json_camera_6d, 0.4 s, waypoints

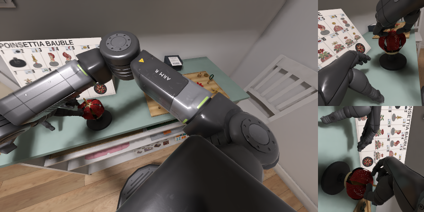R -317 3 435, 48 10 87, -64 -64 42, 12, tips 17 27 107, 18 65 108, 7 44 68, -10 41 61, -21 40 55. L -443 50 483, 47 53 70, -48 82 -30, 96, tips 15 12 123, 21 -106 124, 4 -106 125, -13 -107 122, -28 -104 102. Base. Head -43 49. Camera 1308, 7 -60 -80
{"right": {"position": [-0.317, 0.003, 0.435], "rotation": [-0.601, 0.762, 0.243, -0.640, -0.640, 0.424], "gripper": 0.012, "thumb": [0.017, 0.027, 0.107], "index": [0.018, 0.065, 0.108], "middle": [0.007, 0.044, 0.068], "ring": [-0.010, 0.041, 0.061], "little": [-0.021, 0.040, 0.055]}, "left": {"position": [-0.443, 0.050, 0.483], "rotation": [0.736, 0.199, -0.648, -0.483, 0.824, -0.296], "gripper": 0.096, "thumb": [0.015, 0.012, 0.123], "index": [0.021, -0.106, 0.124], "middle": [0.004, -0.106, 0.125], "ring": [-0.013, -0.107, 0.122], "little": [-0.028, -0.104, 0.102]}, "base": [0.000, 0.000, 0.000], "head": [-0.742, 0.855]}

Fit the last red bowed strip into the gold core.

{"right": {"position": [-0.317, 0.008, 0.442], "rotation": [-0.600, 0.763, 0.243, -0.640, -0.639, 0.426], "gripper": 0.009, "thumb": [0.017, 0.028, 0.106], "index": [0.019, 0.062, 0.107], "middle": [0.007, 0.044, 0.069], "ring": [-0.010, 0.040, 0.062], "little": [-0.021, 0.040, 0.055]}, "left": {"position": [-0.443, 0.050, 0.483], "rotation": [0.736, 0.198, -0.647, -0.484, 0.823, -0.298], "gripper": 0.096, "thumb": [0.015, 0.012, 0.123], "index": [0.021, -0.106, 0.124], "middle": [0.004, -0.106, 0.125], "ring": [-0.013, -0.107, 0.122], "little": [-0.028, -0.104, 0.102]}, "base": [0.000, 0.000, 0.000], "head": [-0.742, 0.855]}
